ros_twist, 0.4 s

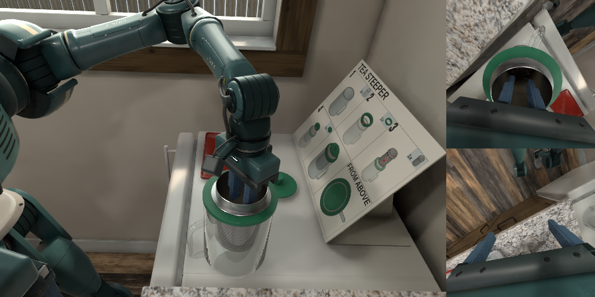R 370 -190 250, 0 0 -100, 0 100 0, 110. L 500 169 166, 0 0 -100, -81 59 0, 26. Base. Camera 570 -236 592, -21 77 -61, 96 29 4

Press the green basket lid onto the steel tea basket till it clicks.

right_twist: {linear: {x: 0.000, y: 0.000, z: 0.000}, angular: {x: 0.00, y: 0.00, z: 0.00}}
right_gripper: {position: 0.110}
left_twist: {linear: {x: 0.006, y: 0.038, z: 0.157}, angular: {x: -0.01, y: 0.02, z: -0.04}}
left_gripper: {position: 0.049}
cmd_vel: {linear: {x: 0.000, y: 0.000}, angular: {z: 0.000}}
